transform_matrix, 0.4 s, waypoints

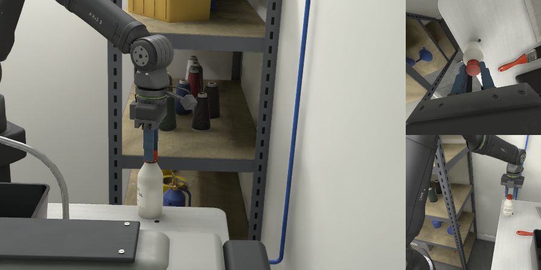R 612 111 156, 0 0 -100, 57 -82 0, 29. Camera 1515 -705 638, -64 69 -34, 73 69 5
matrix: 0.823 0.568 0.003 0.612 0.568 -0.823 0.002 0.111 0.004 0.000 -1.000 0.156; gripper: 0.029

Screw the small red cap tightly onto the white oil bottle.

matrix: 0.828 0.560 -0.008 0.611 0.560 -0.828 -0.001 0.111 -0.007 -0.004 -1.000 0.154; gripper: 0.001
